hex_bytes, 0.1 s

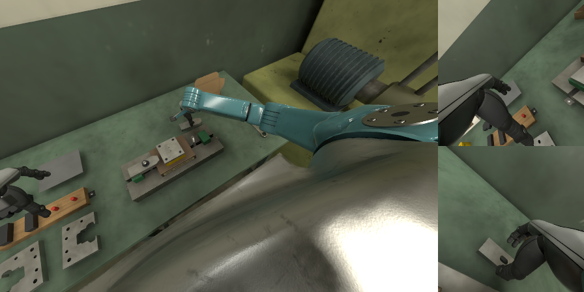R -146 541 472, 0 100 0, -43 0 90, 53, tips 15 13 124, 24 81 125, 6 81 125. L -458 390 89, 0 100 0, 55 0 -83, 96, tips 15 12 123, 21 -106 124, 4 -106 125. Base. Head -34 59. Camera 1441, 0 86 51, 100 0 0

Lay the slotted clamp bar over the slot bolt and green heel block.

7F87FC87F800800800723800800800800800800800800800800800800800800800000800800800800800800800800800800800800800800
